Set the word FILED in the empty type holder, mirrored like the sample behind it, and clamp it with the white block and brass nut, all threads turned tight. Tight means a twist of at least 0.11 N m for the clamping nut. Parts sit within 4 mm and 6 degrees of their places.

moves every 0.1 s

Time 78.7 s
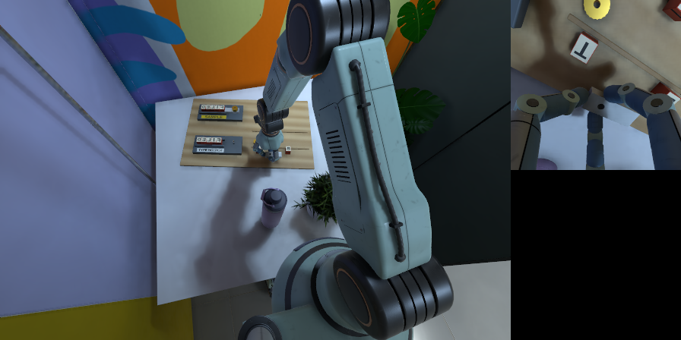C563 R511681364500600501600500503021t500483645i517508646m483509646e525544326 E488563

R491474504499476500500i486495493
R485489508500460500500
R482498509500452499500
R482499509499451499500
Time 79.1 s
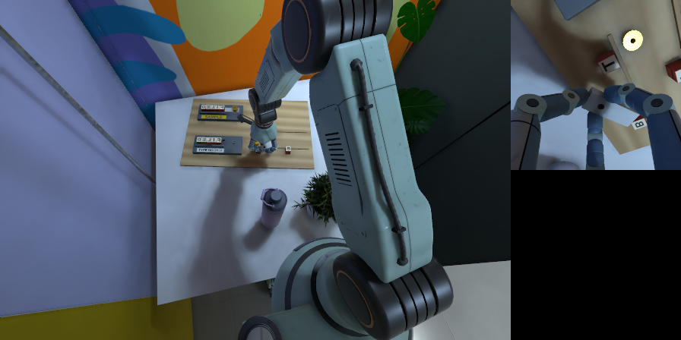C563 R505676366501600501581499559021t500483645i517509646m483509646e523540323 E488563

R482500509499450500500t500506497m515495493
R483501509499451500500
R482500509499450500500
R482500509499450500500
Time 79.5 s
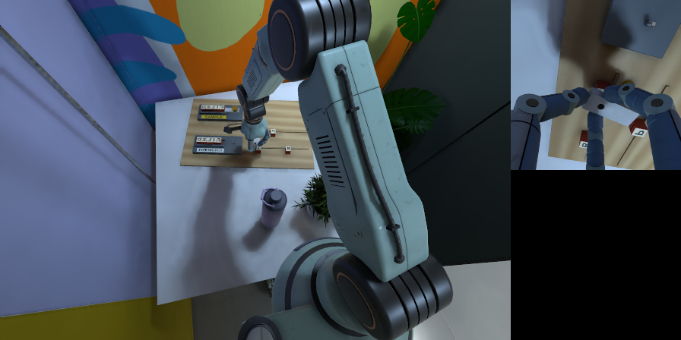C563 R498676370501600500529500596021t500483645i517509646m483509646e519544324 E488563

R482500509500451500500i485496493m515496493
R482500509500451500500
R482500509499450500500
R483500509499451500500
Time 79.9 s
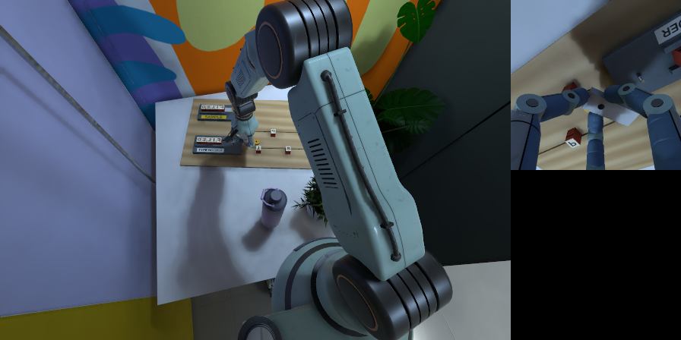C563 R489676374502600500448500585021t500483645i517509646m483509646e515547325 E488563

R483500509499451500500
R482501509499450500500
R482500509499452500500
R484501508499455499500
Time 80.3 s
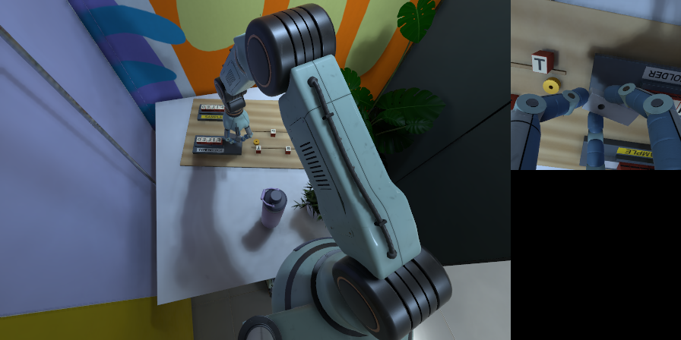C563 R481676378502600500404502529021t500483645i517509646m483509646e511551326 E488563

R488504506499466499500
R493508503500480500500
R497506501500491501500t500505498i485496493
hold
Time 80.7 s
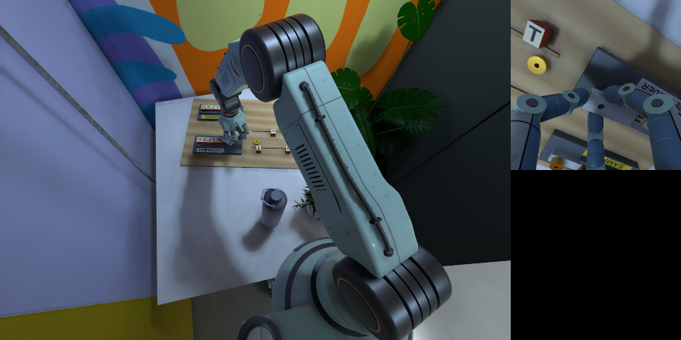C563 R478678379502600501400502502021t500483645i517509646m483509646e509555326 E488563

R501500500500500500500
hold
hold
R501504500501500500500
R501507500503499499500
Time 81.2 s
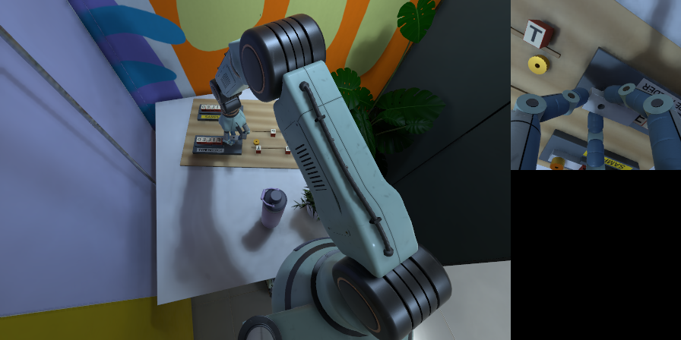C563 R479679379502600501400502502021t500483645i517509646m483509646e509555327 E488563

R498506500503499499500t500504498i484497493m516496492
R495503499503500500500
R496503499503501502500t500504499m516496493
R499504499502501503500i485497493
